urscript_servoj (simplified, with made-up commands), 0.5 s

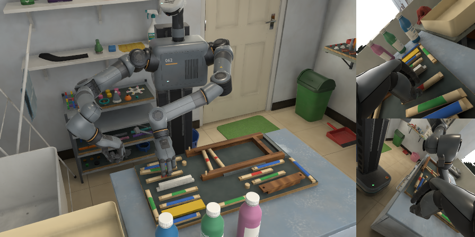R joints 38 68 -22 80 109 -99 -81, 543 -385 984, 0 -1 -100, -15 99 -1, 4, tips 17 37 124, 24 57 125, 6 57 125, -13 40 66. L joints 83 2 -84 64 45 -78 95, 607 -196 934, 1 1 -100, -99 -14 -1, 14, tips 17 -32 123, 25 -62 124, 6 -62 124, -13 -41 66. Torso joints 669. Base. Camera 1542 -331 1748, -84 18 -52, 22 97 -2
right: servoj([0.6641, 1.1786, -0.3817, 1.3995, 1.9091, -1.7266, -1.4161])
right: rq_move(245)
right: set_thumb([0.017, 0.037, 0.124])
right: set_index([0.024, 0.057, 0.125])
right: set_middle([0.006, 0.057, 0.125])
right: set_ring([-0.013, 0.040, 0.066])
left: servoj([1.4446, 0.0262, -1.4637, 1.1248, 0.7850, -1.3700, 1.6633])
left: rq_move(217)
left: set_thumb([0.017, -0.032, 0.123])
left: set_index([0.025, -0.062, 0.124])
left: set_middle([0.006, -0.062, 0.124])
left: set_ring([-0.013, -0.041, 0.066])
set_torso([0.669])
set_base([0.000, 0.000, 0.0000])

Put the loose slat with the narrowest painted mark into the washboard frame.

left: servoj([1.4158, 0.0122, -1.4811, 1.1006, 0.7656, -1.3396, 1.6733])
left: rq_move(196)
left: set_thumb([0.017, -0.027, 0.123])
left: set_index([0.025, -0.067, 0.125])
left: set_middle([0.006, -0.066, 0.124])
left: set_ring([-0.013, -0.041, 0.067])
set_base([0.000, 0.000, 0.0004])
